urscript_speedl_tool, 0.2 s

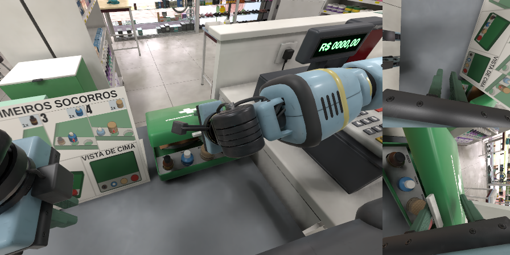R 26 328 336, -24 65 72, -21 -76 62, 58. L -190 268 86, -5 99 13, -33 -14 93, 16. Base. Head -15 45. Camera 1298, 0 71 71, 100 0 0

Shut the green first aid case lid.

speedl(in_tool([0.000, -0.134, 0.037, 0.03, 0.01, 0.01]), a=5) # right
rq_move(122) # right
speedl(in_tool([0.000, 0.000, 0.000, 0.00, 0.00, 0.00]), a=5) # left
rq_move(217) # left
set_base([0.000, 0.000, 0.00])
set_head([0.00, 0.00])
